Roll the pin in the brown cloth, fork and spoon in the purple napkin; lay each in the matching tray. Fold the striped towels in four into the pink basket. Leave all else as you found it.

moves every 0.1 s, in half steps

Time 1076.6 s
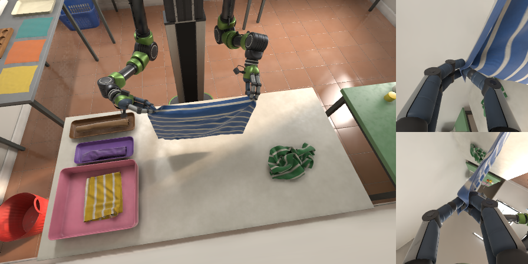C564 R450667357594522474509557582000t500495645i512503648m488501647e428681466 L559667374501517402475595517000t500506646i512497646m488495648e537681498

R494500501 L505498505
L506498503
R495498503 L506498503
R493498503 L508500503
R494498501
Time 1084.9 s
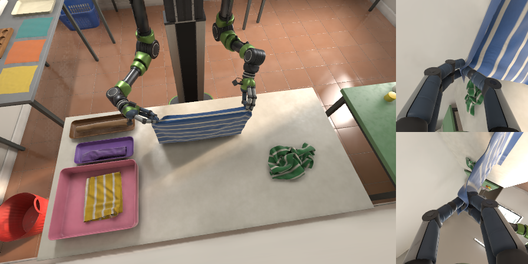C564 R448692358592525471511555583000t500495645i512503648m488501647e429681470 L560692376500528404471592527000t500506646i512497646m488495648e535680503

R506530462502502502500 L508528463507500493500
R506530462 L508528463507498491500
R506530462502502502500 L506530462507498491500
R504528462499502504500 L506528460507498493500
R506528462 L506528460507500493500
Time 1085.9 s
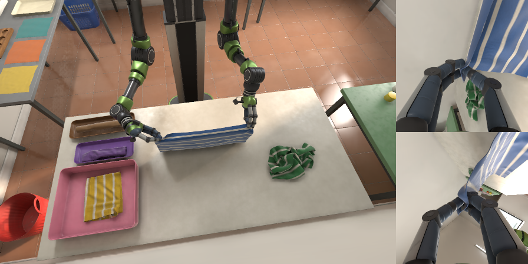C564 R451705341591529470510555583000t500495645i512503648m488501647e425679454 L562705358503537407480591536000t500506646i512497646m488495648e541681487

R504528462499500504500 L506528462507502495500
R506528462499502504500 L508528461507502495500
R506528462499502504500 L508528461507502495500
R506526460499502504500 L508526461505500495500
R504526460499502504500 L506526462507500495500
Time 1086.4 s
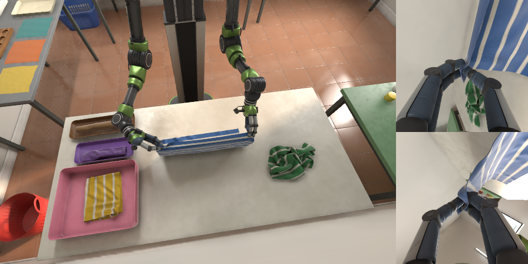C564 R452711332590531469509555583000t500495645i512503648m488501647e423676445 L564711350504541409483590540000t500506646i512497646m488495648e543680478

R504526460499502504500 L506528462507500495500
R506528462499504504500 L506526460507500495500
R506528460499504504500 L508528461507500497500
R506528462501504504500 L508528461507500497500
R506526462501504504500 L508526463507502497500
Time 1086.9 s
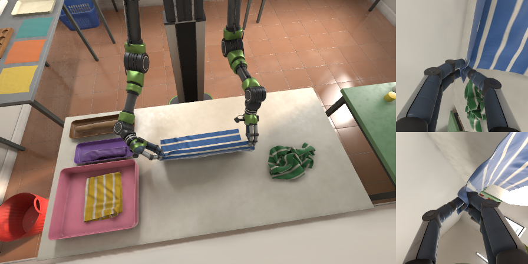C564 R454717323589533468510555583000t500495645i512503648m488501647e422672434 L565717341505546411486588545000t500506646i512497646m488495648e545679468

R506524462503504505500 L508526463507502497500
R506522464503504505500 L507524467506500499500
R505518470504504503500 L506518473506500499500
R503514480504504503500 L503514480
R500506490 L502508490504500499500
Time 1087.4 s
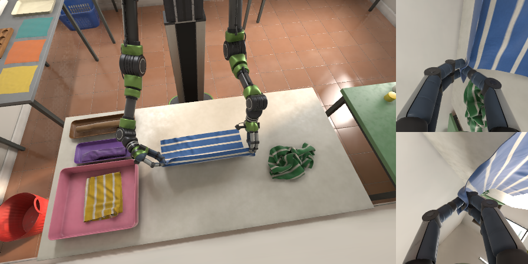C564 R455722317587535466511554584000t500495645i512503648m488501647e421665423 L566722335505549413487587548000t500506646i512497646m488495648e547676459

L501502496
hold
hold
hold
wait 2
R499498508500498502500 L501498508502500500500
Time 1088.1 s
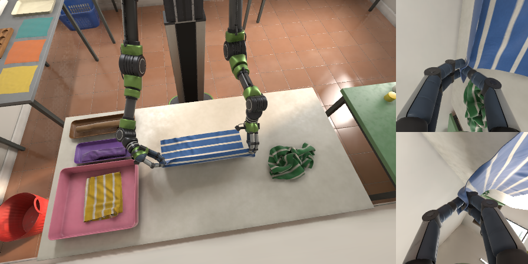C564 R455722316587536466511553584000t500495645i512503648m488501647e421665421 L566722334505550414487586549000t500506646i512497647m488495648e547675458

R496498516499496506500 L500498516
R494498527494492511500 L498498528504500501500
R492496537490490515500 L494498536506500501500
R491496543485488518500 L493500543506500501500
R491498547485488518500 L493500545506500499500
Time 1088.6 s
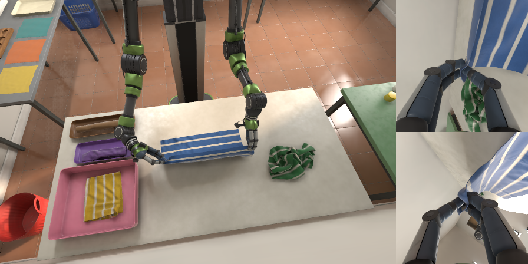C564 R454723321586541469502558582000t500495645i512503648m488501647e421668427 L565722339504553415487584552000t500506646i512497647m488495648e546677462

R491500547485488518500 L493504547508500499500
R491500547487488518500 L491502545
R491502545487488518500 L491504545506500499500
R491504545487486516500 L491506543506500499500
R491508543487486516500 L491510543508500499500
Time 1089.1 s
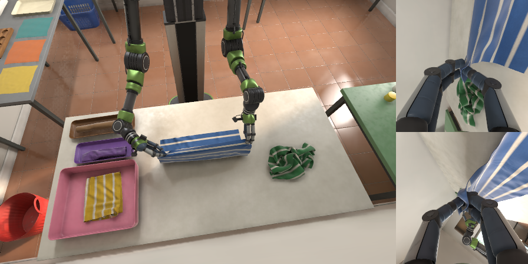C564 R452724330583549472487565575000t500495645i512503648m488501647e422673436 L563724348505557418488582556000t500506646i512497647m488495648e545679469

R489510543487484518500 L491512543508500501500
R491516543487484518500 L491516543510500502500
R490516541487484518500 L494518542510500502500
R492520539487484518500 L494520540508500499500
R492520539487484518500 L492522539508500499500
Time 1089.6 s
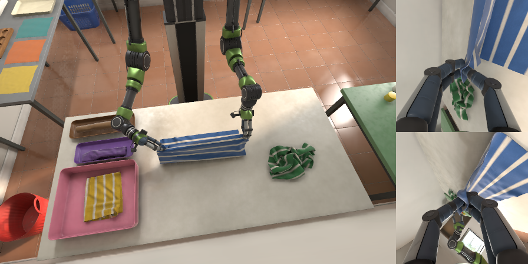C564 R450727338578557476470569567000t500495645i512502648m488502647e422675441 L562727357504562422487578561000t500506646i512497647m488495648e543680474

R492522537487484516500 L492524537506502499500
R492522537487484516500 L492524537506502499500
R493524535487484516500 L494526538506500499500
R493526535490484515500 L494526536506500501500
R493528533490484515500 L494530536506500501500
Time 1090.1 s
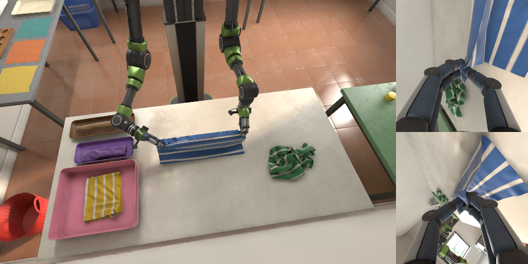C564 R448733346574564479455570556000t500495645i512502648m488502647e422676444 L560733364504566425488575565000t500506646i512497647m488495648e542681479

R493528531490484515500 L493530531506500501500
R493530531490486515500 L493532531508500499500
R493530529490486513500 L493532531508500499500
R495532530492486513500 L495534530508500499500
R494532527492486511500 L496534528506500501500
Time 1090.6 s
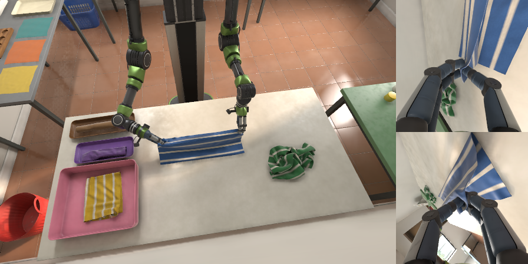C564 R447739352569570482443568545000t500495645i512502648m488502647e421676445 L558740371504570429488571569000t500506646i512497647m488495648e541681483

R494534525492486511500 L496534526506500501500
R494534523492486511500 L494536525506500501500
R494536523492486511500 L494538525506500499500
R494536523492486511500 L494538525506500499500
R497538522492488511500 L496538524
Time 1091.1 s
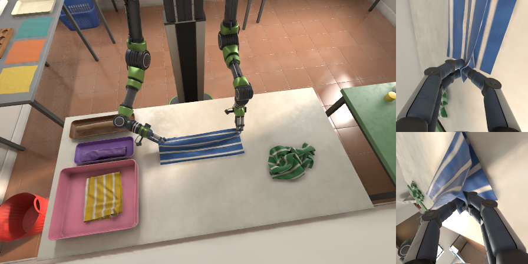C564 R446747357565574485433566535000t500495645i512502648m488502647e421676444 L557748376504573432488568572000t500506646i512497647m488495648e541681485

R497538520495490509500 L497538522504500501500
R497538520495492509500 L497538520504500501500
R497536518495492507500 L498536516
R498528514497494506500 L498530512
R496520510497494504500 L498522510502500500500
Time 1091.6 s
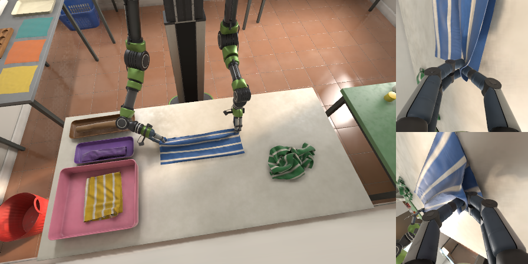C564 R445755360562577486428563529000t500495645i512502648m488502647e420675441 L557755379504575433487566574000t500506646i512497647m488495648e541681486

L499512506
R499504504
hold
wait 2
L502498502
Re501510506 Le500508500
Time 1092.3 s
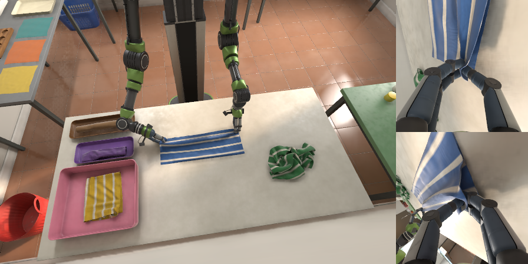C564 R445757361561578487427562527000t500495645i512502648m488502647e419674440 L556758380504575434487566574000t500506646i512497647m488495648e541681485

Re504522513 Le500516502
Re507536521 Le499526504
R500496502e508544526 Le499534506
Re510552528 Le499542506
Re510558530 Le499546506
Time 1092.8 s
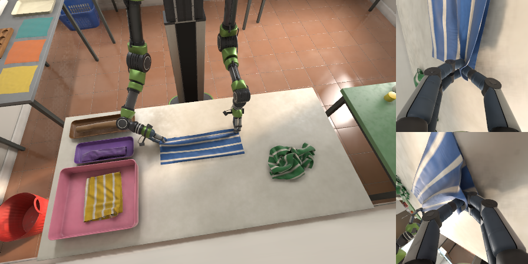C564 R445757361561578487427562527000t500495645i512502648m488502647e421681445 L556757380504575434487566574000t500506646i512497647m488495648e540687487

Re510560528 Le499550506
Re508560526 Le499552504
Re507556521 Le500550502
Re505552519 Le500546502
R500500502e506546515 Le500542500
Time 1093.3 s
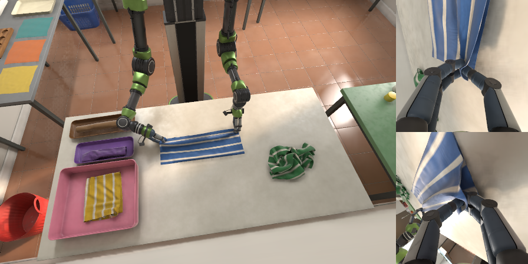C564 R445757361561578487427562527000t500495645i512502648m488502647e423694450 L556758380504575434487566574000t500506646i512497647m488495648e540697488

Re504538511 Le500536498
hold
Re501518504 Le500516498
hold
hold
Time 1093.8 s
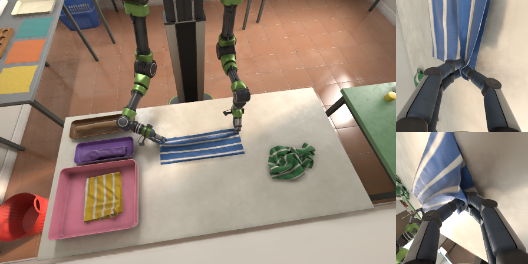C564 R445757361561578487427562527000t500495645i512502648m488502647e423700452 L556757380504575434487566574000t500506646i512497647m488495648e540703488

hold
hold
R500494500502502498500 L500494498
R503484496503504496500 L503486494
R503472492505508495500 L504474488498500500500
R504464488505510493500 L504464484496498501500
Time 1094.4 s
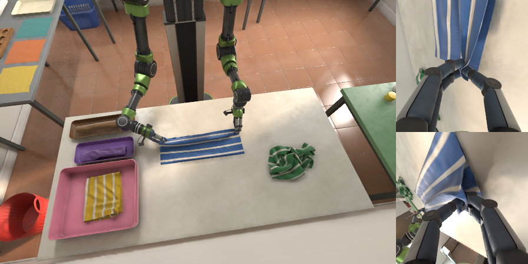C564 R445754360563577487429563530000t500495645i512502648m488502647e423700452 L557755378504575434487566574000t500506646i512497647m488495648e540703488

R504456486505512491500 L505456481494498501500
R505452483505514491500 L505452479
R505450479505514491500 L506450477494500499500
R506450477506516489500 L506450473494500499500
R506450475506516489500 L507450471494500499500
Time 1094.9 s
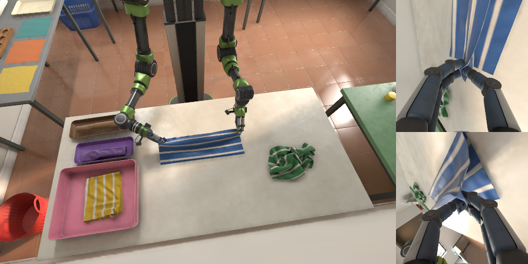C564 R446745356566573483437566540000t500495645i512502648m488501647e424700453 L558745373504572431487569571000t500506646i512497647m488495648e541702484

R506452473508516487500 L507450471494500501500
R507452469508516487500 L507452471494500501500
R507454467508516487500 L507454469492500499500
R507458465508516487500 L507458467492500499500
R507460465510516485500 L510460463492500499500
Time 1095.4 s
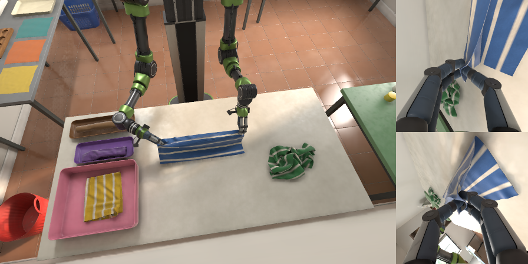C564 R448735348571568480449569551000t500495645i512502648m488501647e424700451 L559735366504568427487573567000t500506646i512497647m488495648e542702478

R508462461510516485500 L510462461492500499500
R508462459511516483500 L510464459492500499500
R509464455511518483500 L509464457490500498500
R509468455511518483500 L509466455490500500500
R509474453510516485500 L509472453
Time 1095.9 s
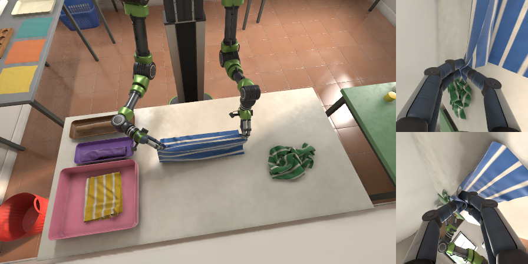C564 R450728339576561477464569562000t500495645i512502648m488501647e423698447 L561728356504564423487577563000t500506646i512497647m488495648e544701471

R510478451508516485500 L512478451494500501500
R510486451508514487500 L512488449
R508494449508514487500 L512494449496500499500
R508502447508514489500 L510502447496500499500
R510508447506514489500 L510508447494500499500
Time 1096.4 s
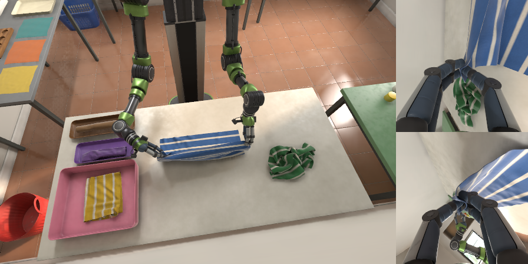C564 R452726327579555473477568570000t500495645i512502648m488501647e423696439 L563726345504561421487579561000t500506646i512497647m488495648e546698462

R510512447506512489500 L510512447494500499500
R508514449506510489500 L510514449494500499500
R508516451508508489500 L509516453494500499500
R507518457507506491500 L509516457494500499500
R506520460505504493500 L508520461
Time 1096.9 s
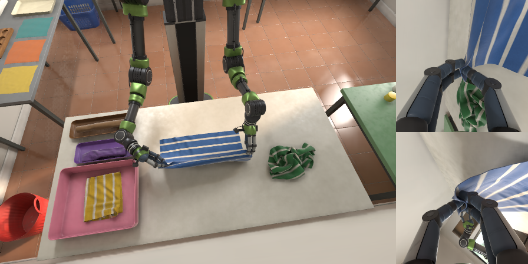C564 R454730316581550471486566574000t500495645i512503648m488501647e422691429 L565730334504558419487581557000t500506646i512497647m488495648e547695454

R506522464501502496500 L507522465
R505526468496502499500 L507528467498500500500
R505528470494502501500 L507530471
R504532474493502503500 L506532475500500500500
R504532476493500505500 L503532478
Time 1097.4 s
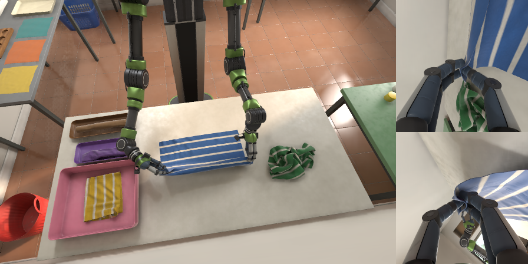C564 R455736309581549468488568572000t500495645i512503648m488501647e421683417 L566736327504558418487581557000t500506646i512497647m488495648e549692448

R503526482499500504500 L502528484
R502518488506500503500 L502522488
hold
R500502502504500501500
hold
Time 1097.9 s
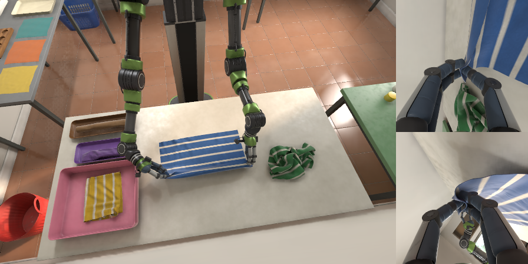C564 R455740307581551470486566574000t500495645i512503648m488501647e419673407 L566740324504558418487581557000t500506646i512497647m488495648e549690445

L501498504
hold
hold
hold
R501490508502498500500 L501492506502500500500
R498484510502494502500 L500486510504500501500
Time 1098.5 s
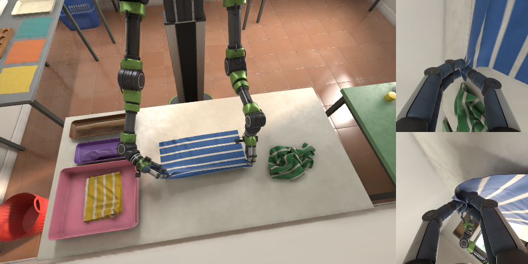C564 R455740307581551471486566574000t500495645i512503648m488501647e419673406 L566739325504558419487581557000t500506646i512497647m488495648e549690445

R497476518493490507500 L497476518504500501500
R495468521482488511500 L496470526504500501500
R493468529477486515500 L493468531504500501500
R493466531477484515500 L493468533504500501500
R493470533482484513500 L493472535504500501500
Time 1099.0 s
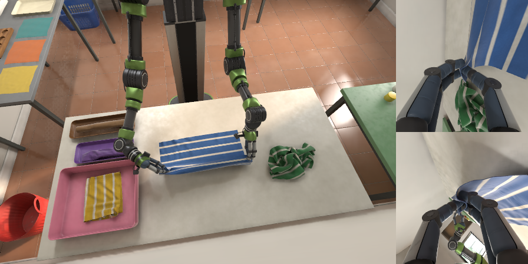C564 R454734311579555472473572564000t500495645i512502648m488501647e420682416 L565734330504561421487579560000t500506646i512497647m488495648e548692448

R493474535486486512500 L494476538506500499500
R492480537490488513500 L494480540506500499500
R492480541492488511500 L492482541508500499500
R491484543494488511500 L491486545508500501500
R491484547494488511500 L491486547506500501500
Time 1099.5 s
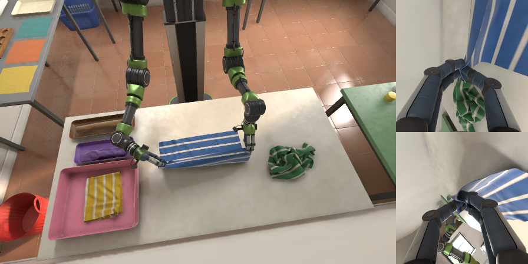C564 R453730319576560475461573556000t500495645i512502648m488502647e420688424 L563730338504565424487576564000t500506646i512497647m488495648e547695453

R491488547494490511500 L491490547506500501500
R491490547494490511500 L491492547504500499500
R489496545494490511500 L491498545
R489500543492490511500 L491502543502500498500
R492506541492490511500 L491508543
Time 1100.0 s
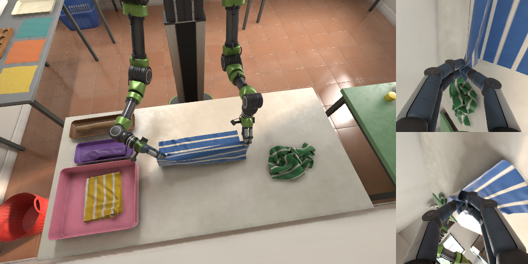C564 R450729328573564478452572550000t500495645i512502648m488502647e421692432 L562729347504567426487574566000t500506646i512497647m488495648e546697460

R492512541492488511500 L492514541504500501500
R492518539494488511500 L491520543506500501500
R492522539496488510500 L492522541506500501500
R492524539496490510500 L492526541506500499500
R492524537496490510500 L492528539506500499500
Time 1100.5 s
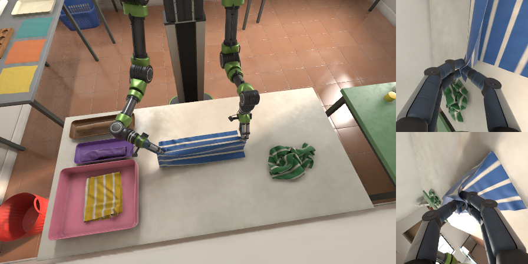C564 R449734337569569481442570542000t500495645i512502648m488502647e421695437 L560734356504570428487572569000t500506646i512497647m488495648e544700467

R492526537496490510500 L492528539506500499500
R492526537496490510500 L492526537506500501500
R493526535495490507500 L492528537506502501500
R493528535495490509500 L494528536506502501500
R493528535497490508500 L494530536
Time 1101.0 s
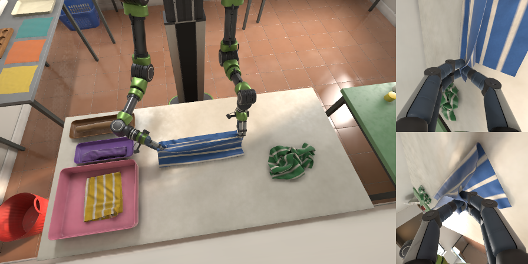C564 R447740344566573483435567536000t500495645i512502648m488502647e421696441 L558741364503573431488568572000t500506646i512497647m488495648e543701473

R493528533497490508500 L494530536504500501500
R493530531497492508500 L493532533
R495532532497492508500 L493532533504500499500
R495534532497494506500 L493534531
R495532530497494506500 L495534532504500499500
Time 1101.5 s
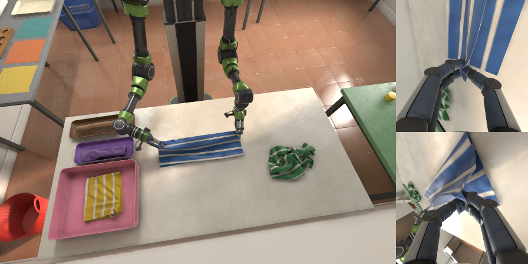C564 R446747350563576486430564531000t500495645i512502648m488502647e422697445 L556748371504574433488567574000t500506646i512497647m488495648e542702479

R493534529 L495536530
R496534528497496504500 L496534528502500500500
R496534526 L496536528
R496532524497496504500 L498534526
R497528520500498502500 L499528522
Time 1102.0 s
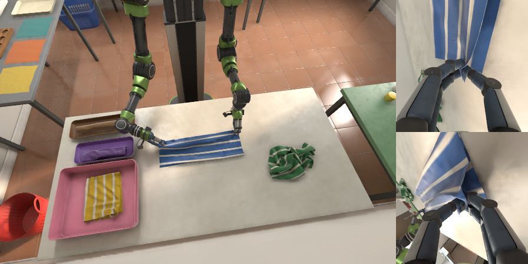C564 R445755356562577486427563528000t500495645i512502648m488502647e422698447 L555755376504575434488566574000t500506646i512497647m488495648e541702485

R498520514500498502500 L500520516502500500500
R498512510 L499512508
hold
hold
R500498502
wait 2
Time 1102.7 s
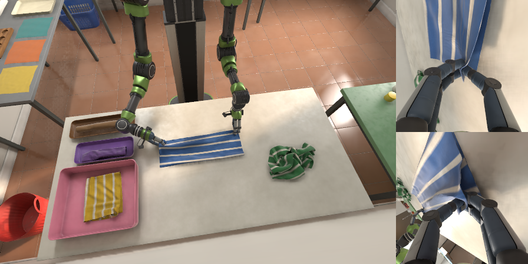C564 R444757357562578487427563527000t500495645i512502648m488502647e422699448 L555758377504576435488565575000t500506646i512497647m488495648e541703486

R499498506
R497500508
R496502512
R496502514
R496502514 L501500504
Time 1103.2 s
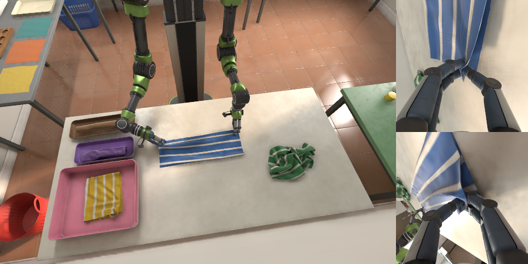C564 R444758359562578487427563527000t500495645i512502648m488502647e422699449 L555758377504576435488565575000t500506646i512497647m488495648e541703486

R496500514
hold
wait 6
Rt500515493i500487493m500488494 L500498502t500483491i500512494m500515492
R498496502t500506496i500496496m500497497 Lt500492495i500504497m500507496
R497496504t500497499i500506498m500506499 L500496502t500503499i500495499m500497498
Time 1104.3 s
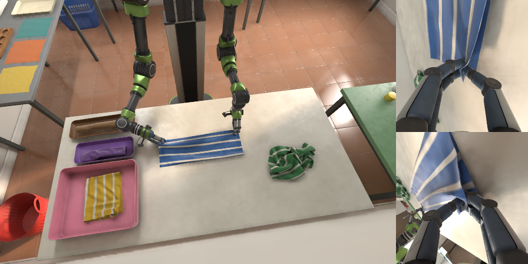C564 R443758360562578487427563527000t500495645i512502648m488502647e422699450 L555758378504576435488565575000t500506646i512497647m488495648e541703486

R497494504t500490500i500512499m500512499 Lt500509500i500490500m500492499
R495494505t500492502i500509500m500510501 L499496504t500507500i500492500m500493499
R493494505t500488501i500513500m500512500 L499494506t500511500i500490500m500490500
R489494506i500508500 L498494510t500507500
R485494508i500506500m500506500 L500494516t500506500i500494500m500494500
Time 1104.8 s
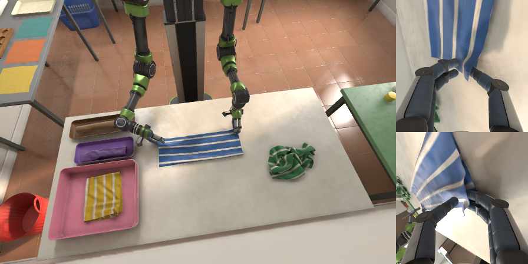C564 R442757360561578487427563527015t500483645i512516646m488516646e422699451 L555757378504576435488565575015t500517645i512485646m488485646e540703487

R476494508t500496500i500504500m500504500 L499494522t500504500i500495500m500495500
R470492510 L498492528
R466488509t500497500i500503500m500503500 L497490532t500503500m500497500
R462486508 L497488534
R466484509t500498500i500502500m500502500 L497488532t500502500i500498500m500498500
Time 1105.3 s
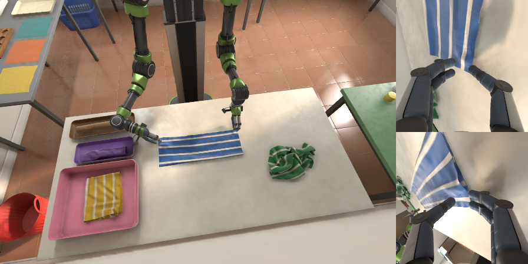C564 R436755362562578486427563527025t500478645i512520646m488520646e421699451 L554755384504576435488565575025t500522645i512480646m488480646e539703492

R475480506 L498484526
R483476505t500498500i500502500m500502500 L499480520t500502500i500498500m500498500
R487472504 L498476516
R490466502t500498500i500502500m500502500 L498470514t500502500i500498500m500498500
R491462503 L496466512
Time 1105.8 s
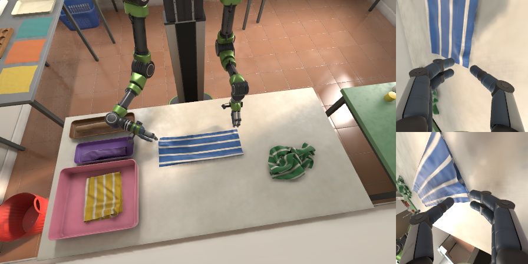C564 R432750363561578487427563527029t500476645i512523646m488523646e420699451 L554751388504576435488565575029t500524645i512478646m488478646e539703496

R493456503t500498500i500502500m500502500 L496460510t500502500i500498500m500498500
R495456503 L497458508
R497458504m500502500 L497460506i500498500m500498500
R500466502i500501500 L497466504
R500474502 L500476502
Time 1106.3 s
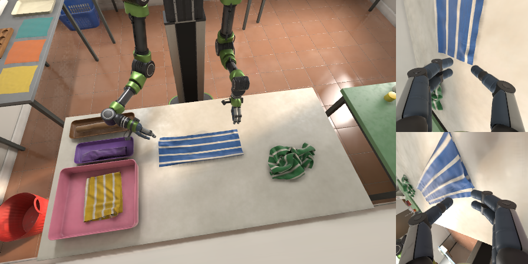C564 R430742363561578486427562527033t500474645i512525646m488525646e420700453 L553743389504576435488565575034t500526645i512475646m488475647e539702496

hold
hold
R502498502 L500498502
L500498502
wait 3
R509494495502498502500 L494496501499494504500
